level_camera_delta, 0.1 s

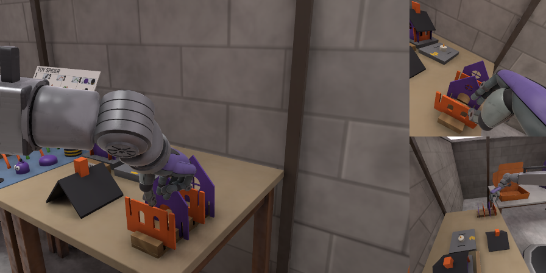R -86 285 532, -19 95 23, 55 -9 83, 15, tips 15 32 122, 23 63 123, 7 62 123, -8 31 78, -18 32 71. Base. Camera 1192, 0 31 95, 100 1 0

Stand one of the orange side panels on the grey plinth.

R500503500494499510499t500500500m500500500r500500500l500500501
